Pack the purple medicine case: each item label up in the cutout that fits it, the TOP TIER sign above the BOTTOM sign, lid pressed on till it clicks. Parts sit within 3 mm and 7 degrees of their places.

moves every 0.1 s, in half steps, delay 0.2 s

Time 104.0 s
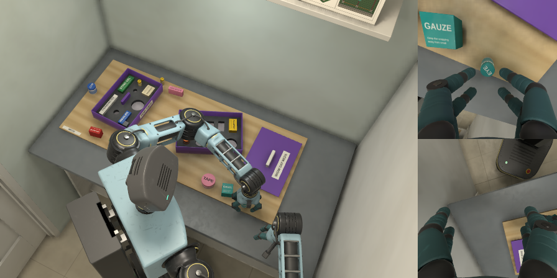C559 R562835354500600500425500566112t519434631i519566631m481566631r481434631e552793279 L543870404500600500600500497036t518526631i519474631m481474631r481526631e488811457

hold
hold
Lt500495500i500505500m500505500r500494500
hold
Lt500495500i500505500
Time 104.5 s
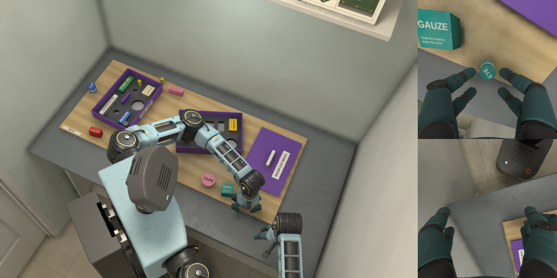C559 R562835354500600500425500566112t519434631i519566631m481566631r481434631e552793279 L543872404500600500600500497035t518526631i519474631m481474631r481526631e488812457

Lt500495500i500505500m500505500r500494500
Lt500495500i500505500m500505500
hold
Lt500497499i500505498m500504499r500495498
Lt500494497i500510496m500508497r500491496
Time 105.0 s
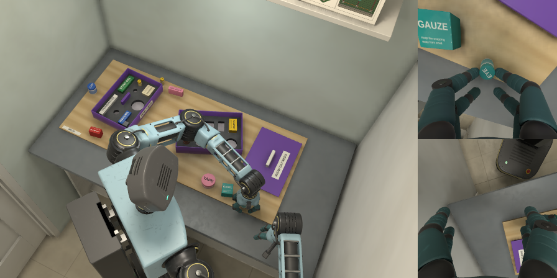C559 R562835354500600500425500566112t519434631i519566631m481566631r481434631e552793279 L543872404500600500600500497021t518518631i519481631m481481631r481518631e488812457

R496496502 L497498500t500492497i500513495m500510496r500489496
R492488506500496500500 L497484500
R483476517500492500500 L496468504
R463470539500480500500 L481446521r500497499
R443468561500470500500 L466430542
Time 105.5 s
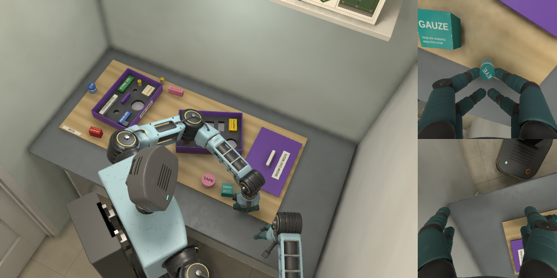C559 R561835354500600500424500565112t519434631i519566631m481566631r481434631e552793279 L543871404500600500600500497018t518517631i519482631m481491627r481507628e488811457

R424478582500460500500 L446424567i500511496m500500501r500500499
R415488593500454500500 L430426588t500494498r500501500
R411504594500452500500 L418436601m500499500
R416518589500454500500 L411444609500502503500i500510497
R433528569500464500500 L407454613m500499500
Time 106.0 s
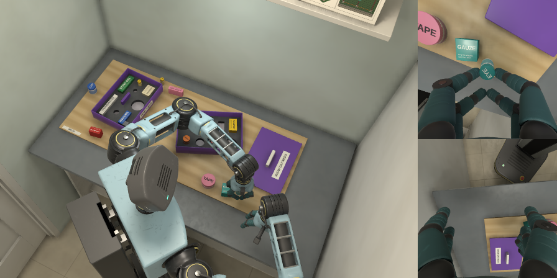C559 R550830367500600500412500547112t519434631i519566631m481566631r481434631e558793292 L535859414501600500600499497018t518517631i519482631m481491628r481507627e482807466

R454530545500476500500 L406462615
R474524523 L407474613t500493498i500512496m500502500r500499500
R488514511 L413486604501502501500
L428500584
L448510558t500494498i500511496m500500499
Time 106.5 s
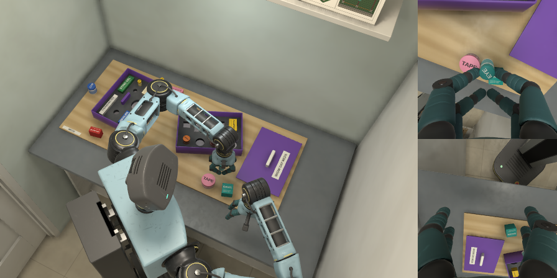C559 R540835379500600499404500529112t519434631i519566631m481566631r481434631e562796307 L518851436501600500600499497018t518517631i519482631m481491628r481507627e460801482

L471512533i500510496m500499500r500501500
Lt500495499i500509498m500497501r500502501
Li500508498
Lt500495498i500509497
L497500500t500495498i500508497
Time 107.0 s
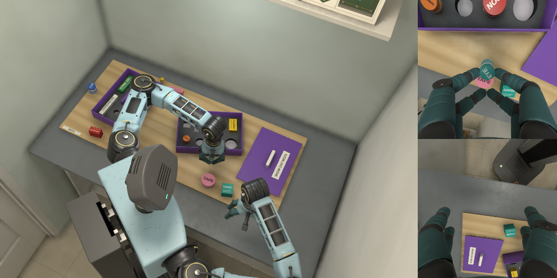C559 R539836379500600500404500528112t519434631i519566631m481566631r481434631e562797308 L510852445500600500600500496019t518517631i519482631m481490628r481508628e445800486

Lt500496499i500507498m500498501r500503501
Lr500502501
Lt500495499i500509497m500500499r500500499
R500500497 L500500497t500495498m500501499r500499499
Li500508497m500500499r500500499
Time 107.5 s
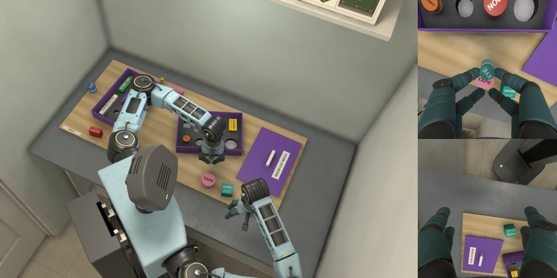C559 R539836379500600500404500528112t519434631i519566631m481566631r481434631e562797308 L510852446500600500600500496019t518517631i519482631m481488629r481510629e445800486

Lr500501500
L500498497t500493498i500511496m500503499r500498499
Li500512496m500504499r500496499
Lt500491498i500513496m500505499r500495499
Li500513495
Li500513496r500498500
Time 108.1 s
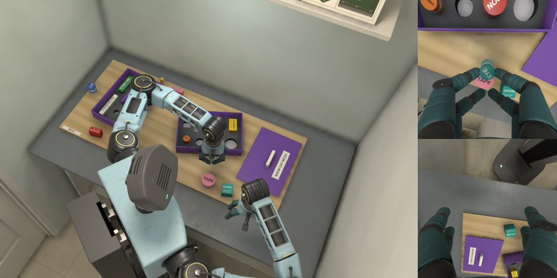C559 R539836379500600500404500528112t519434631i519566631m481566631r481434631e562797308 L510853445500600500600500496018t518517631i519482631m481490628r481508627e445800486

Lt500495498i500509497m500498501r500502501 B501500503
Lt500496499i500507498m500496502r500504502 B502498512
R499498499 L499500499t500498499i500505498m500494502r500506502 B505496526
Li500504499m500494502r500506502 B507493540
Lt500498499i500503499m500495501r500505501 B510492551
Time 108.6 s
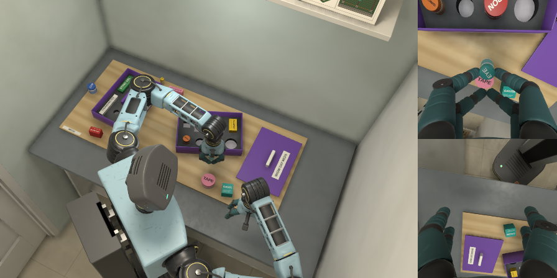C559 R540836380500600500404500527112t519434631i519566631m481566631r481434631e563797309 L510852446500600500600500497019t518517631i519482631m481491628r481507628e444800486

B512490561
Lt500495499i500508498m500502499r500498499 B514489569
R499500499 Lt500492497i500512496m500508497r500492497 B514488574
Li500514495m500509497r500491497 B515488577
Lt500492497 B515488577
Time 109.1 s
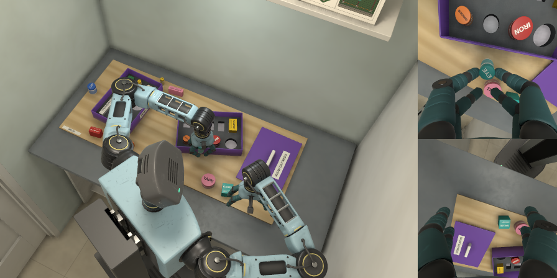C559 R541836396500600500400500508112t519434631i519566631m481566631r481434631e577797331 L499853455500600500599500517020t518517631i519482631m481485630r481513630e427800481

Lt500494498i500512496m500502499r500498499 B515489574
Li500510497m500499501r500501501 B513489569
Lt500496499i500509497m500497501r500503501 B512490562
Li500508497m500496501r500504501 B510492552
Lt500497499i500507498m500496501r500504501 B508494540
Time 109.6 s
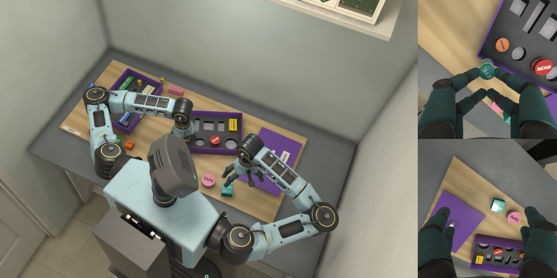C559 R537836419500600500402500481112t519434631i519566631m481566631r481434631e590797366 L481853464500600500590500543018t518517631i519482631m481492628r481506627e404800470

Li500506498 B505496527
Lt500495498i500508497m500500501r500500501 B502498514
Lt500493498i500511496m500504499r500496499
Lt500492497i500513495m500506497r500494497
Li500512496m500504498r500496498
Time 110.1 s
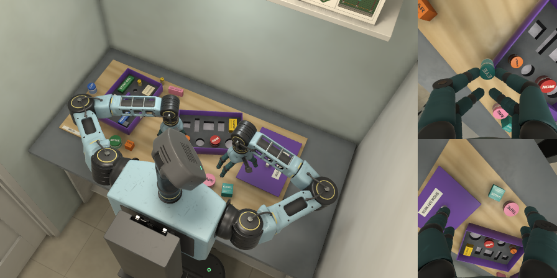C559 R533836429500600500405500468112t519434631i519566631m481566631r481434631e592797384 L471853467500600500584500554019t518517631i519482631m481487629r481510629e394800462

Lt500493498i500511496m500501499r500499499
Li500510497m500499501r500501501
Lt500494499
hold
Lt500495498i500509497m500499500r500501500
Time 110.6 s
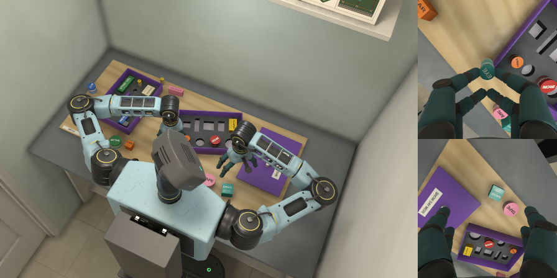C559 R533836429500600500405500468112t519434631i519566631m481566631r481434631e592797384 L471853466500600500584500554018t518517631i519482631m481491628r481507627e394800462

Lt500496499i500507498m500497501r500503501
Lt500497499i500505499m500495502r500505502
hold
Lt500497499
hold
